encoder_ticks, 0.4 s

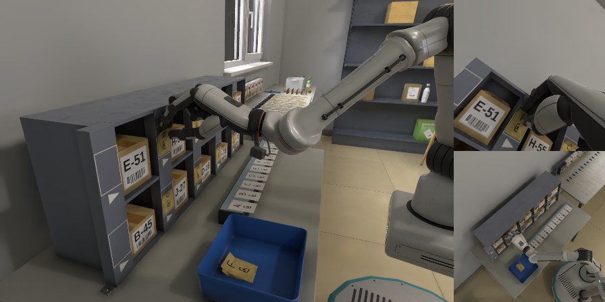R joints -47 19 106 -151 62 127, 689 449 298, 84 17 -52, 51 10 86, 6, tips 21 54 176, 34 81 178, 10 82 179, -14 57 94, -30 56 84. Torso joints 378. Base. Camera 249 925 485, 48 -80 -36, -85 -52 1
1518,2267,3259,332,2754,3499,6,21,54,176,34,81,178,10,82,179,-14,57,94,-30,56,84,378,0,0,2048

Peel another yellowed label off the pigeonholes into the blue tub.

1517,2275,3267,326,2761,3506,0,21,59,176,34,80,178,9,79,178,-14,58,94,-30,56,84,377,0,0,2048
